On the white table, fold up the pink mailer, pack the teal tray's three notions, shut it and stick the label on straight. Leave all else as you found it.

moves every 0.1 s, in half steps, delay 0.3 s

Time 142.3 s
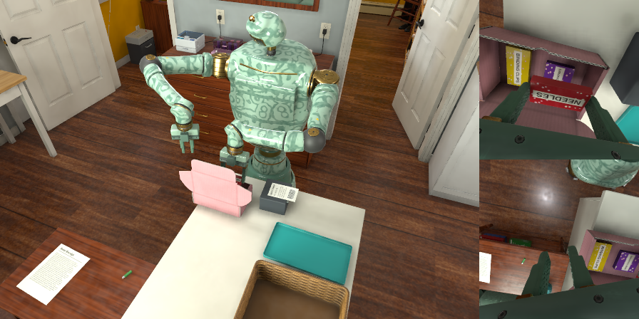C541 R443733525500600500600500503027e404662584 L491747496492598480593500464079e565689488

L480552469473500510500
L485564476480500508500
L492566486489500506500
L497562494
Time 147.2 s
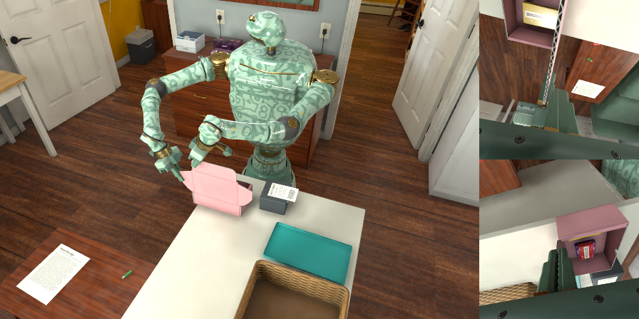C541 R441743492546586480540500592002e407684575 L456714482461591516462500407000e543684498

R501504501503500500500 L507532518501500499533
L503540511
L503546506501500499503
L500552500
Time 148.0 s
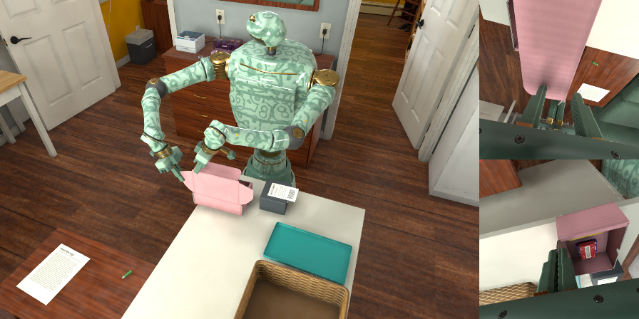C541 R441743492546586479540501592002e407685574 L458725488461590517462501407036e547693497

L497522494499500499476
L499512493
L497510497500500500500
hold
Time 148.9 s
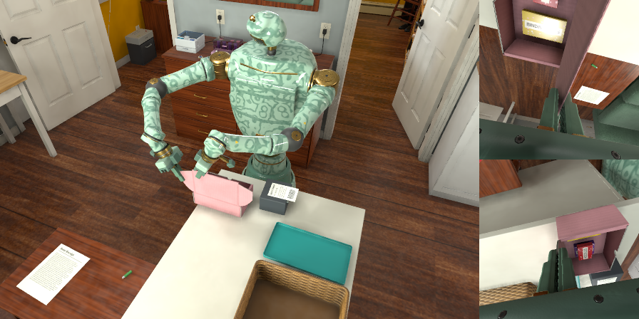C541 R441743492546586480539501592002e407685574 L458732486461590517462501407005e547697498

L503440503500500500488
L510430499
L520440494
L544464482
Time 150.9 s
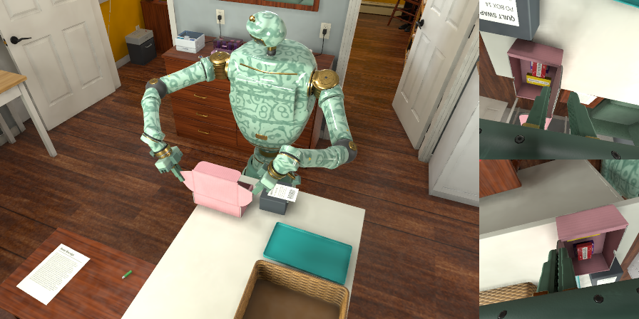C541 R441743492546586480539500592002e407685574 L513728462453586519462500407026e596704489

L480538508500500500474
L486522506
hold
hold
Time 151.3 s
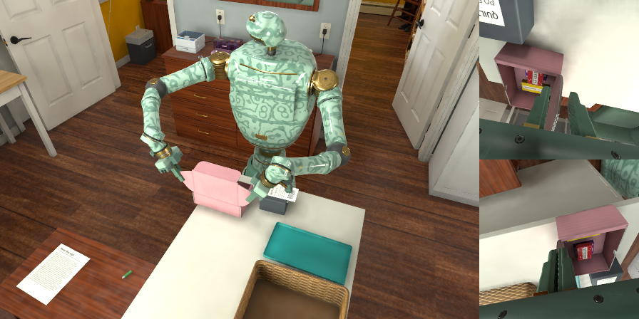C541 R441743492546586480539500592002e407685574 L507741464454587519462500407026e592711492

hold
hold
R503504500499514501500 L501500499499486499500
R506504497497528503500 L503500497497470500500
R511506500494542503500 L506500500494458503500
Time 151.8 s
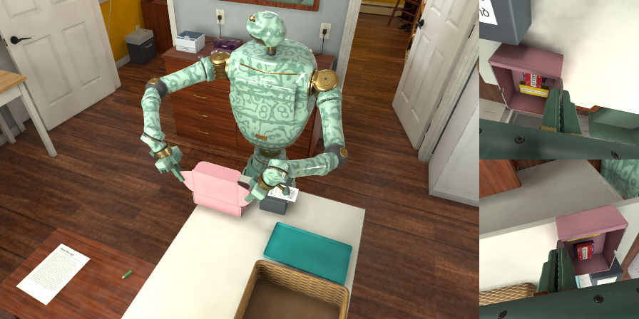C541 R441743492546586480539500592002e408684574 L506744465453586519462500407002e590712493

R516506502491550503500 L506502500494452503500
R517508503491556503500 L504502501493446504500e528524520
R518508502491558503500 L500502503493444504500
R521510502490558501500 L499504504493442507500
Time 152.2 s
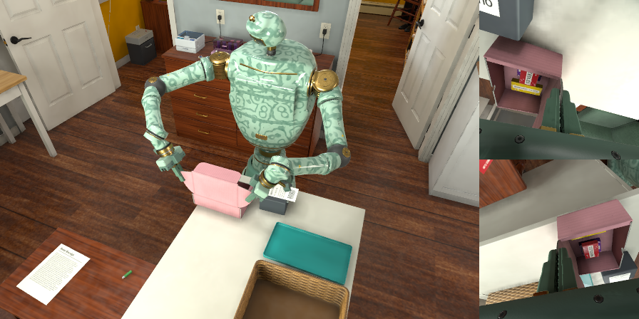C541 R442743492541586471555502584002e406684578 L506744464450586508480498402002e595714494

R524512499489558500500 L499504504493442507500
R527512496489556500500 L497504503494442508500
R527512493490556499500 L494506500496444510500
R524512490489556497500 L489506500496444510500e466536525
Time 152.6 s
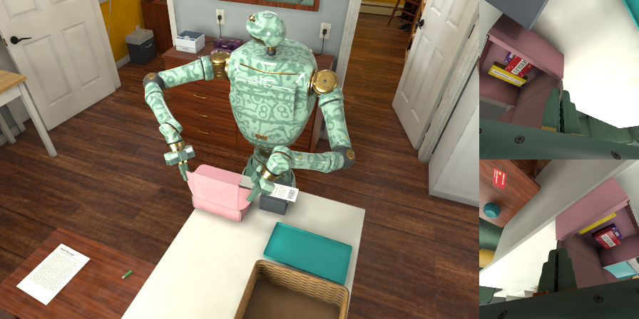C541 R446743492525583451583508555002e403682584 L506744465447583483520492402002e601719499

R520512489487556496500 L484506501496444510500
R518512485489556494500 L480506500497444511500
R519512482487556493500 L479506498496446513500
R519514482483554494500 L480506497493448516500
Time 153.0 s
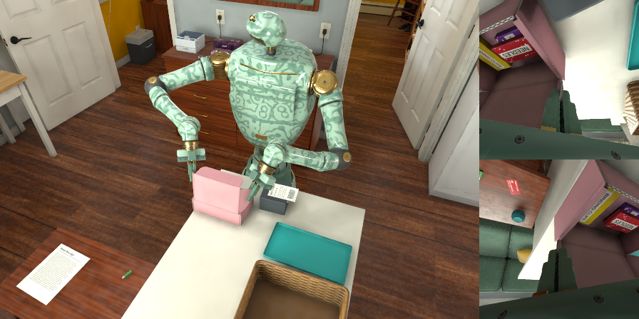C541 R451744491503578437598509516002e405687581 L505745465453578458558491419002e598726503

R518516485479550496500e543548455 L480508500490452518500
R517522492473538498500e540550472 L486512506483462520500
R513526499467526504500e533554490 L494516511474474520500
R507528507466508511500 L501518513469492514500
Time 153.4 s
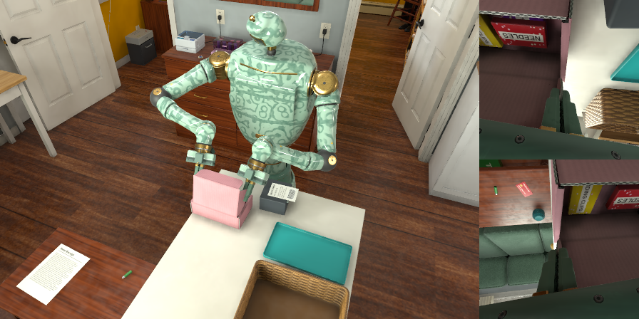C541 R456746488477570432595503470002e414699570 L501747465468570436588498453002e584735513

R500526508472494517500 L504518510469506508500
R494524508479488518500 L506516506470514501500
R494520508484488518500 L506514506476514498500e540488486
R497514506493492513500 L504508504486510497500e524490487
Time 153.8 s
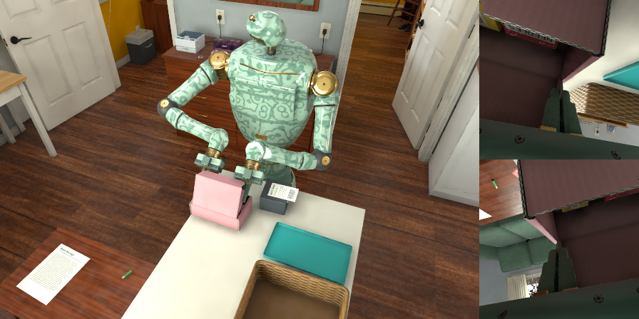C541 R458750487465553423590497457002e418707569 L500749467471554421594503467002e586738517

hold
hold
R500502503
R501500501
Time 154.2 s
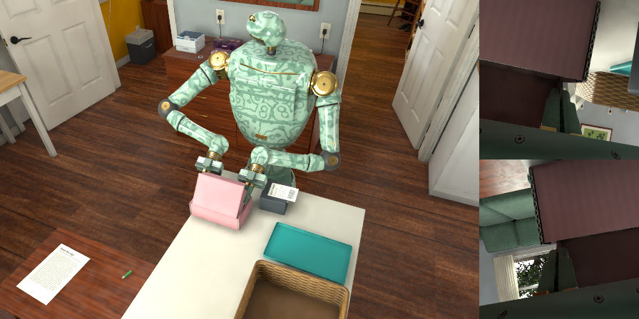C541 R457753489466538414593502464002e417709573 L501752468463539416591498459002e594737515

R501498501
R501500501503500500518
R500502500
R499502504
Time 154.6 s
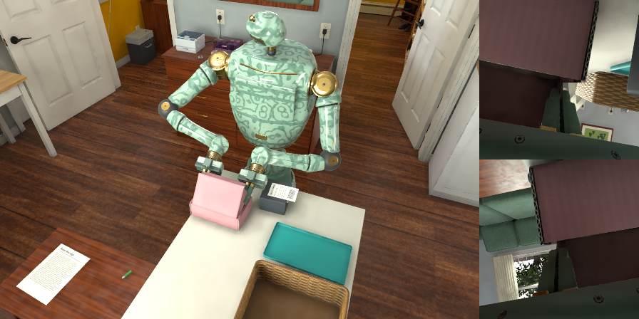C541 R457753489466539414593503464002e417709573 L501752468463539416591498459002e594737515

R510490530e496500510
R519476557e490504521
R516466565501500501500
R505462559508498503500 L500500500
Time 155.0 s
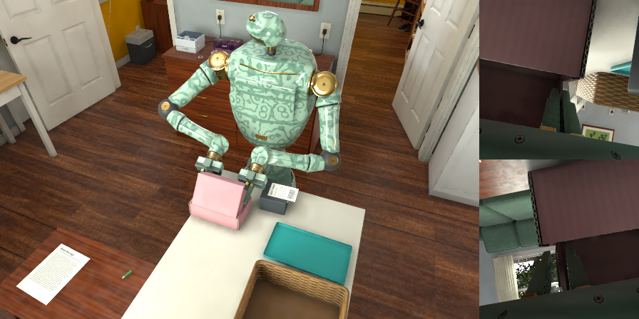C541 R457753490466540415593503464020e417709573 L501752468463540416591497458002e594737515

R477458542521496504500
R452454525532494507528e456430524
R452450511540488509500
R469450503544480513500
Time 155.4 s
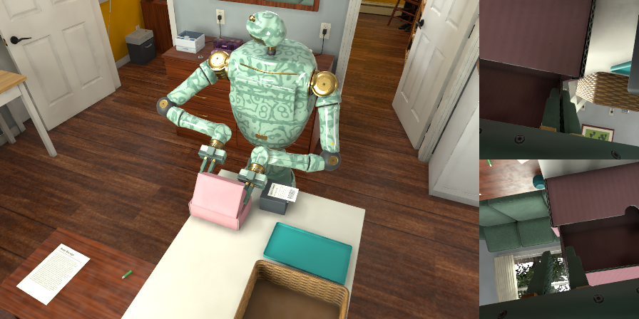C541 R460746502467543416594506466020e415710578 L501752468463540416591497458002e594737515

R492454491544472516500
R506456483541468516500
R511458480541466516500
R511458483539464517500
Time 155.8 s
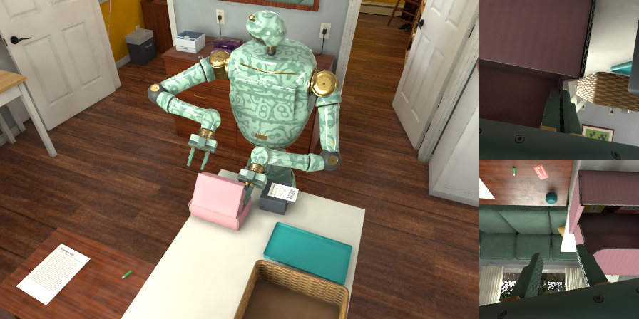C541 R452735504473565429596523484048e406691581 L501752468463540416591497458002e594736515

R513458485541464519500
R514460483541464516503
R521468479538462513500
R528480478535460510500
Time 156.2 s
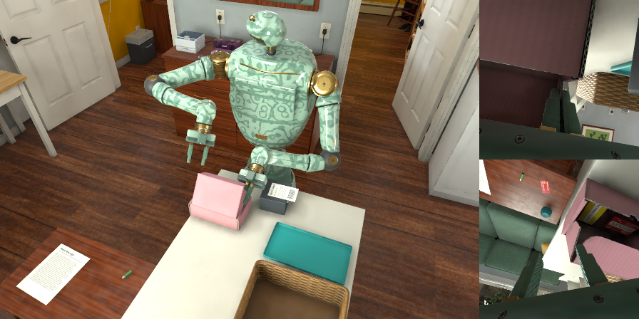C541 R454728500479579442593534513048e406681576 L501752468463540416591497458002e594736515

R538494473534456506500
R544502471534454503500
R548506469533454502500
R548506469530454502500
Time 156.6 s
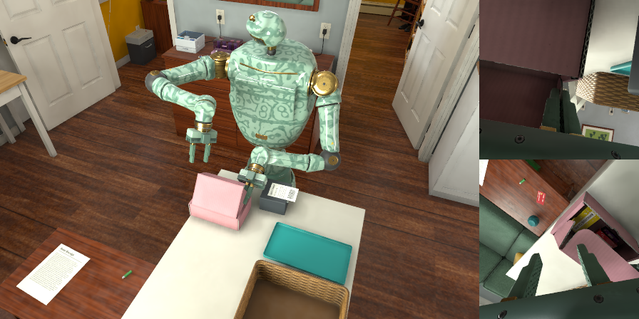C541 R459722496486591461582533547051e411672566 L501752468463540416591497459002e594736515

R544506471528454500500
R540506472527458502494
R533512479521466502500
R526522486513474502500
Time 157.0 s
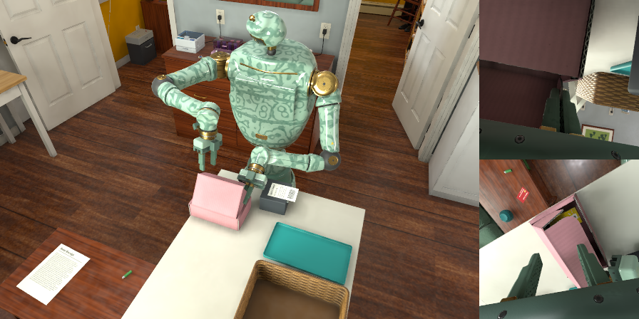C541 R469723489495598480560519578051e421671555 L501752468463540416591497459002e594737515

R513536493503486503500
R507548499496494504500
R503550503493500504500
R501544504491500503500
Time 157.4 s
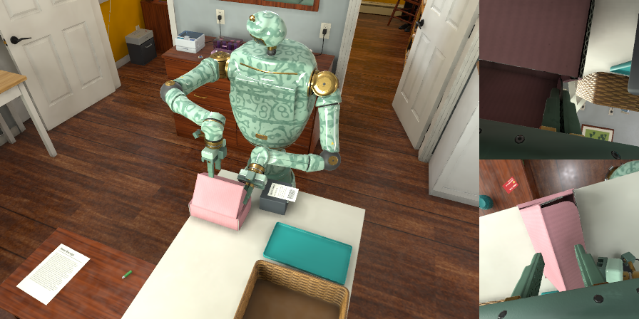C541 R475727485497600492540508591045e430673546 L501752468463540416591497459002e593737515

R500524503
R500512503
hold
hold
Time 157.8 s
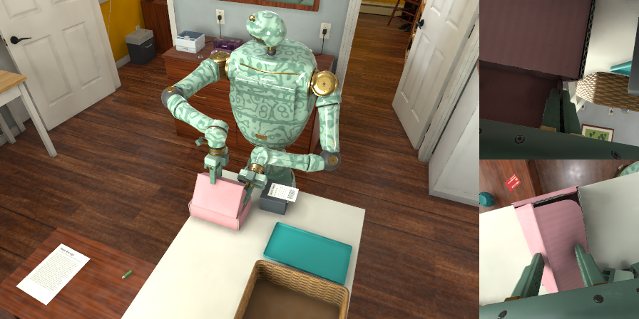C541 R476736485495599487539514591045e430679546 L501752468463539416591497459002e594737515

hold
L500496500500500500518
hold
hold
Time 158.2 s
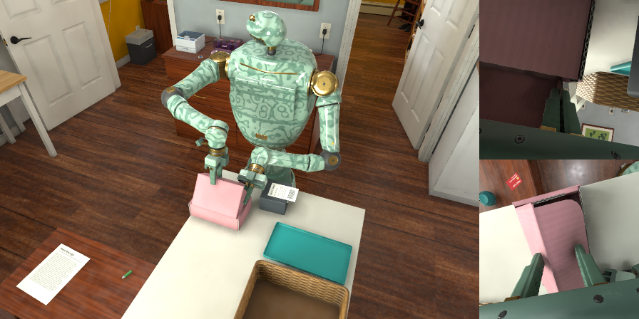C541 R475736484495599487539514591045e430679546 L501752468463539416591497459002e594737515

hold
L501500501
L510490524
L522476551
L533468562503500497500
L541466553504500493500e524512521
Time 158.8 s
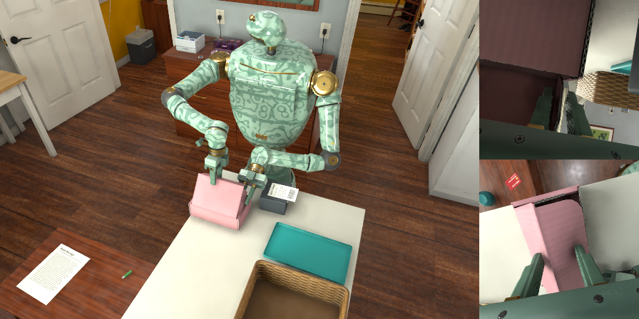C541 R476737485495599487539514591045e430680546 L501752468463539416591497459020e594736515

L551464526511504483500e525500503
R500502500500500500495 L561462496519506473506e524490490
R501510504487500507500 L564466479526514466500e524480476
R503520509469500514495 L558472474529522461500e521470465
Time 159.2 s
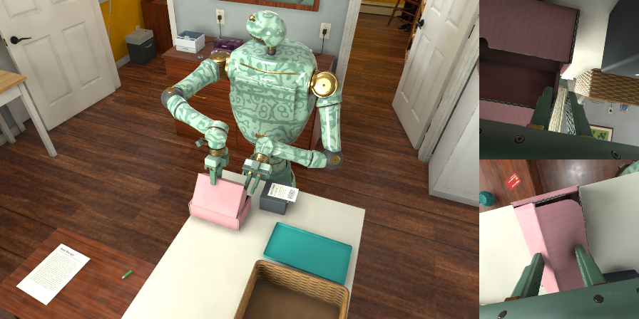C541 R476737485495599487539514591045e430680546 L508746478463541417591496458020e598739520

R503528511456500518500 L551480472529530461500e519462456
R504530513452500519496 L543484472529532461500e516456451
R503530511450500521500 L540488472527534462500e512452449
R504530510452500519497 L540488472527534462500
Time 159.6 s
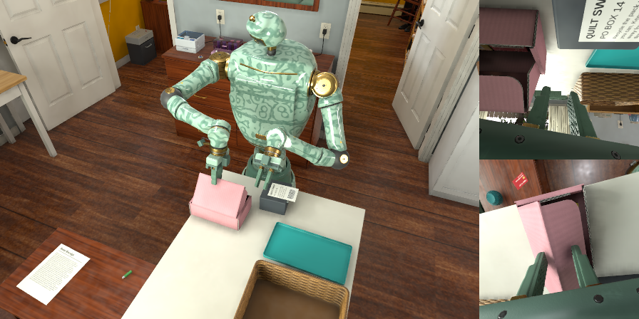C541 R476739485490597477538525589035e429681548 L520740476468562428584484448026e603736516

R504530510456500518500 L541488473527536465500
R506530511463500514500 L541488476526536466500
R506528511473500510500 L541488479520542469500
R506526509482500507500 L543490483512548475500
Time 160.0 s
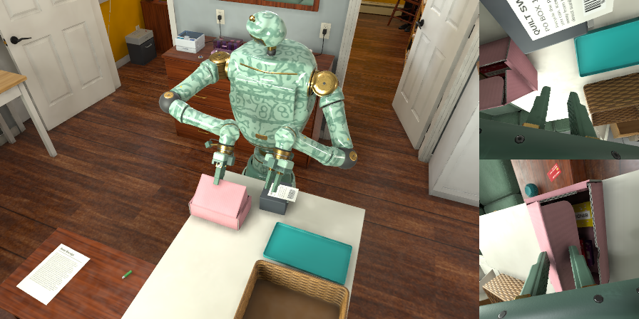C541 R476745487476581446532559574029e426688551 L529737470473582450562475426026e607726506

R504524507506500497500 L541494490502552484500e530492507
R503522509531500489500 L537498497493552493500e534514526
R501512504543500483500 L531500503487554501500e539526537
R501504504541500482504 L528502506484554507500e543530547
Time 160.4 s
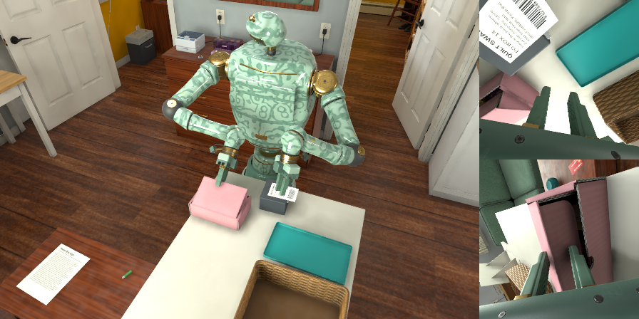C541 R477751490470565431526576560029e428697552 L538734464481593470526475407026e612716500

R500498503538500485500 L527504510482552510500e542532554
R500496506537500486507 L525502512482552510500e541530555
R503496509535500485500 L525502512482552510500
R504496510535500485509 L525502512482554513500
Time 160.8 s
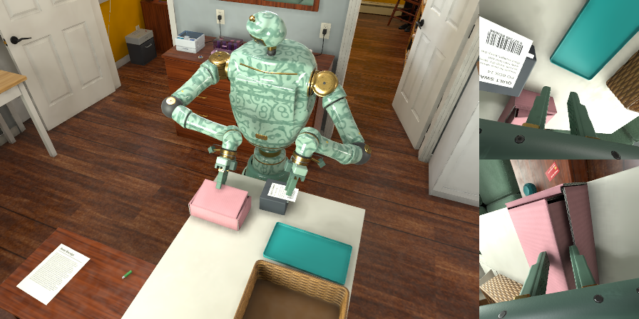C541 R478753490478583449533556576033e427693551 L544734465469591471494468405026e619720506

R504500510535500485500 L524504513482554513500
R506502511535500485500 L527502513480552511500e521520547
R504506510534502486500 L525502514482552510500e514518540
R503512506533500488500 L525502514482552510500e511514534
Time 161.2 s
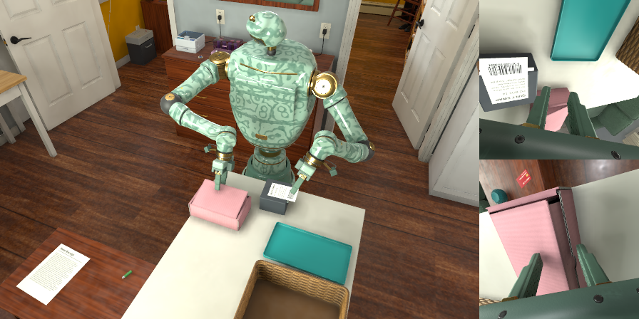C541 R478753492488595472537531588049e427688550 L550735467452584475464455419026e627725517

R500518503523500492500 L527502516482554513500e510508527
R500520503509500497503 L527502516482554513500e508506520
R499520501 L528504514482554510500e506502511
R499518501 L530504516482552510500
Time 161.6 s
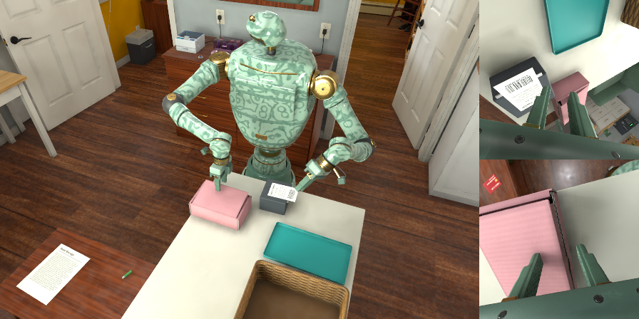C541 R479754493498600496539504592049e430688547 L555735470437577485442441444026e631729526

R499512501 L530502516483552511500
L530502516483552511500
R500504500 L528502514482550510500
L527504516484546510500
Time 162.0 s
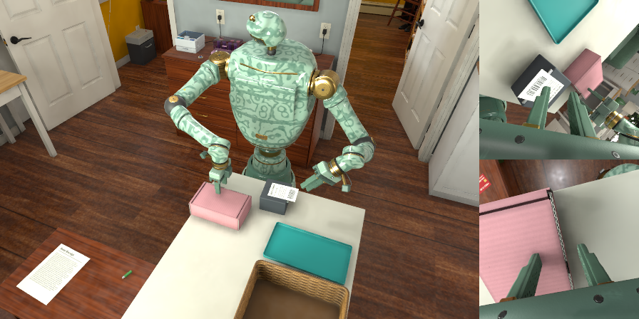C541 R479758494500600500539500592052e432690547 L562736473428569504432429481026e633729529

L523502511487538507500
L516502507491526506500
R499504501 L508502506494514503500
L503500503
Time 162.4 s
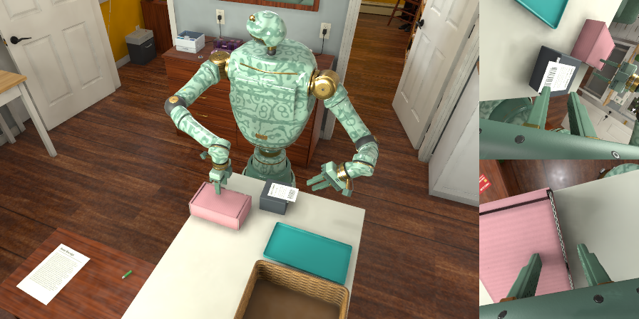C541 R479758494500600500539501592052e432690547 L567737476427565519435424510026e635727527

hold
hold
R497474497501502499476 L494514503504500510500e483522508
R493444493501508499500 L487530504508500523500
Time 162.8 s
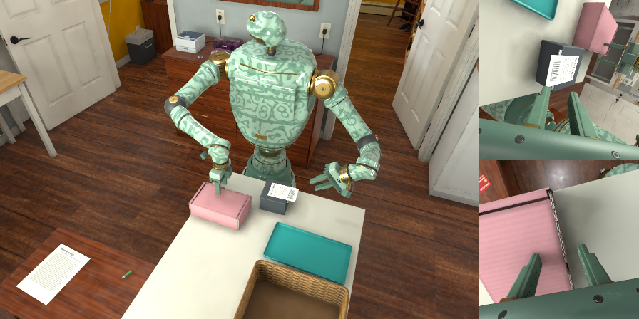C541 R479758494500600499539501592052e432690547 L570737477428564526440423522026e635725526

R483434480500520500500 L482544507512500535500
R472442469499532501500 L482548507514498540500
R461442457500544500500 L482552507514498543500
R455436449500552500500 L482550507514498540500
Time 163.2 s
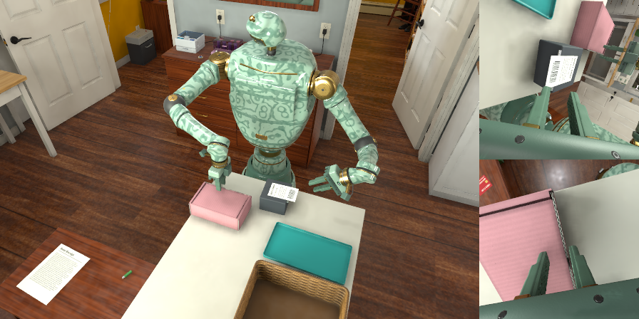C541 R479753493500600500541500591028e431687547 L568740477423558527445419519026e632729528

R455436446500552500500 L480542508511498534500
R458442452500546503500 L479530510507498524500
R466456463499536501500 L472520511504500513500
R478468474500526500500 L465512512
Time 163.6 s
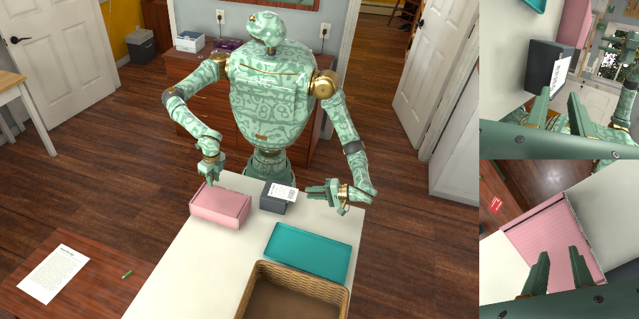C541 R471740485501600500566500575028e431678545 L565751479410530531472405510026e623738533

R487484487500514500500 L462506512501500501500
L467504512500500500474
L482502507
hold
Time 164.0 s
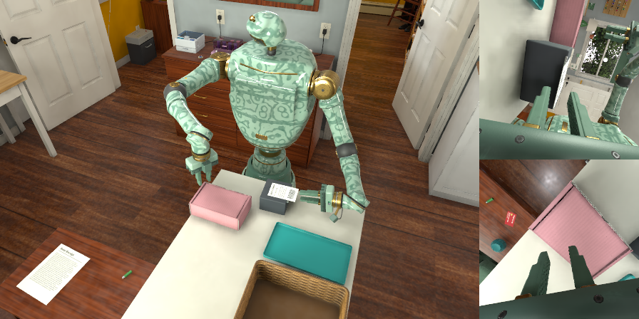C541 R464730476500600500584500554028e435672543 L559756481407518532483402506026e617742535

hold
R500500500
hold
hold
